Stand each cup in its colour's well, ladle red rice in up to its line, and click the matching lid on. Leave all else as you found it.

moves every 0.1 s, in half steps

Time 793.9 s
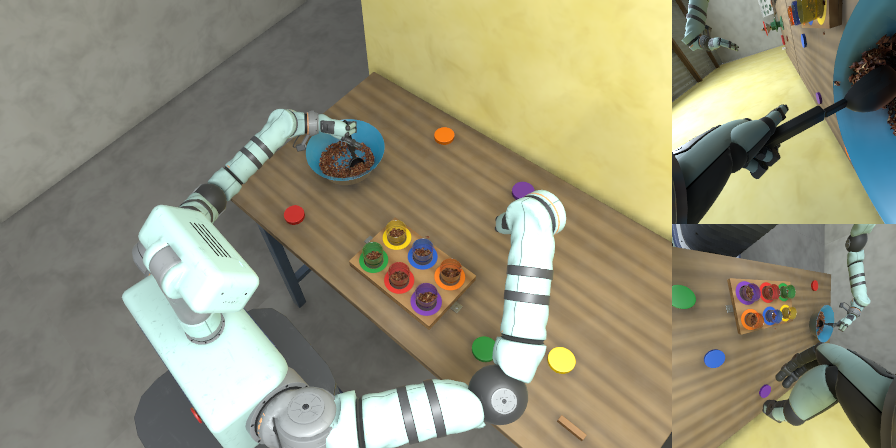C556 R560737396559577524425541552026t513520604i517559605m504559605e531724313 L476777514569545557429529564000t555420566i519466551m504465546e379772454

L509446476518500510500
L512446473533500517500
L510452475540500523500
L508464481537500521500
L505472488525500513500e497472516
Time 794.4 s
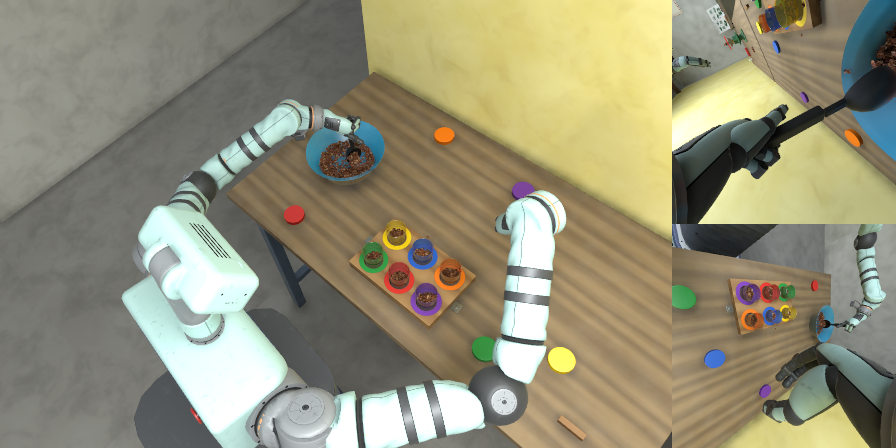C556 R560737395559577524425541553026t513520604i517559605m504559605e531724313 L479766509562536570426497567000t555419566i519466551m504465546e374764459

L497478500506502505500
L488484514488502495500
L480484530472500484500
L474484541460500477500
L473490545453500472500
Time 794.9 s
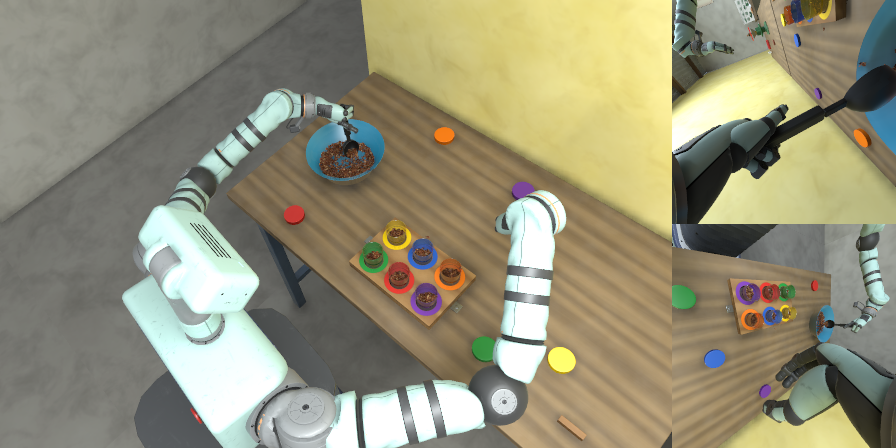C556 R560737395559577524425541553026t513520604i517559605m504559605e531724313 L474762516567543560428520566000t555419566i519466551m504465546e375762460

L474498541452500470500
L485506521452506473500
L501510493454512477500
L524512452462520484500
L545516418469528487500
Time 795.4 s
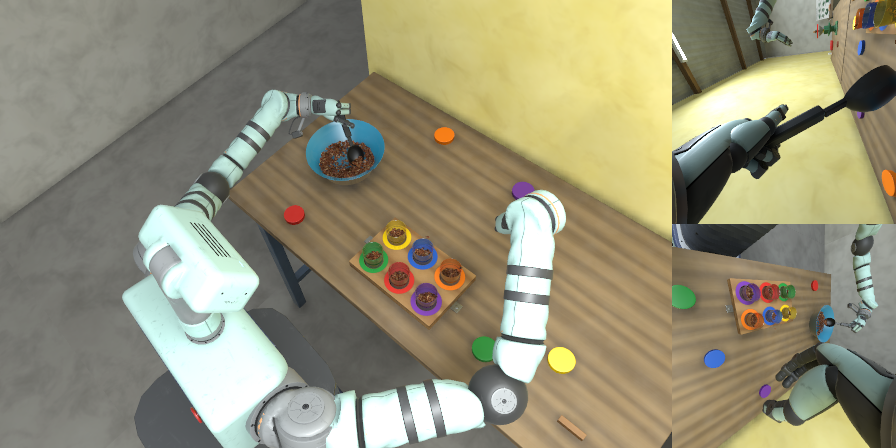C556 R560737396559577524426541553026t513520604i517559605m504559605e531724313 L476766513582548531443560557000t555419566i519466551m504465546e382766458

L560516391476532491500
L568512374484536494500
L571508364491536495500e538522479
L574506358497536497500e541518479
L572506354498538499500e550516477
